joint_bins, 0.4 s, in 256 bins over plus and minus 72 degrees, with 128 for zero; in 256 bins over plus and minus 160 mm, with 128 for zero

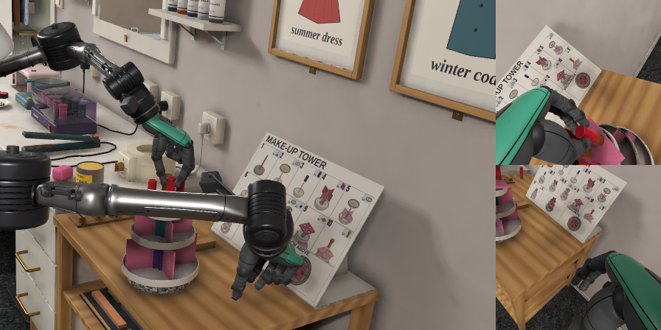R joints 129 68 -120 50 -40 82 129, 542 -506 952, -17 24 -95, 82 57 0, 38, tips 15 21 124, 23 74 125, 6 73 125, -10 40 66, -21 39 60. L joints 126 9 -97 92 78 -71 73, 522 -132 988, 1 -3 -100, -96 27 -2, 10, tips 15 -33 125, 24 -59 126, 7 -58 125, -10 -43 56, -22 -42 51. Torso joints 168. Base. Camera 171 -1254 1432, 40 86 -32, 92 -38 11

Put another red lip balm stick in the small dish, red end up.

128 128 128 128 128 128 128 102 128 128 128 128 128 128 128 128 128 128 128 128 128 128 128 126 128 126 130 123 129 132 0 128 128 128 128 128 128 128 128 128 128 128 128 128 128 128 128 128 128 128
